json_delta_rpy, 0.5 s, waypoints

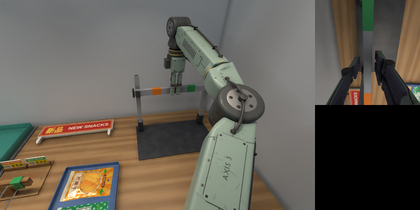R 840 28 1049, 0 1 -100, -95 -32 0, 31. Base. Head 9 33. Camera 244 13 1349, 83 12 -55, 15 -99 0

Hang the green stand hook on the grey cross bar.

{"arm": {"position": {"x": -16.7, "y": 17.2, "z": 45.8}, "rotation": {"roll": -0.1, "pitch": -2.3, "yaw": 0.5}, "grip": 0.37}, "base": {"forward": -0.1, "left": 0.2, "turn_left": 0.0}, "head": {"pan": 0.2, "tilt": 0.0}}
